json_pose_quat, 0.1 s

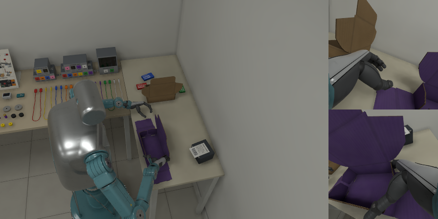R 425 -80 846, -2 86 -51, 96 -13 -26, 96, tips 17 -33 110, 22 125 111, 4 126 112. L 488 240 872, 42 -79 -45, -90 -41 -11, 44, tips 15 -17 125, 21 -76 125, 4 -77 125. Base. Camera 60 -867 2387, 28 56 -78, 92 -38 6
{"right": {"position": [0.425, -0.080, 0.846], "rotation": [0.403, -0.696, -0.520, -0.289], "gripper": 0.096, "thumb": [0.017, -0.033, 0.110], "index": [0.022, 0.125, 0.111], "middle": [0.004, 0.126, 0.112]}, "left": {"position": [0.488, 0.240, 0.872], "rotation": [0.242, 0.699, -0.486, 0.465], "gripper": 0.044, "thumb": [0.015, -0.017, 0.125], "index": [0.021, -0.076, 0.125], "middle": [0.004, -0.077, 0.125]}, "base": [0.000, 0.000, 0.000]}

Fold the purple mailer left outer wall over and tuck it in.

{"right": {"position": [0.422, -0.080, 0.834], "rotation": [0.393, -0.693, -0.526, -0.297], "thumb": [0.000, -0.021, 0.115], "index": [0.021, 0.120, 0.114], "middle": [0.003, 0.125, 0.112]}, "left": {"position": [0.503, 0.284, 0.854], "rotation": [0.198, 0.724, -0.402, 0.524], "thumb": [0.015, -0.017, 0.124], "middle": [0.004, -0.077, 0.126]}}
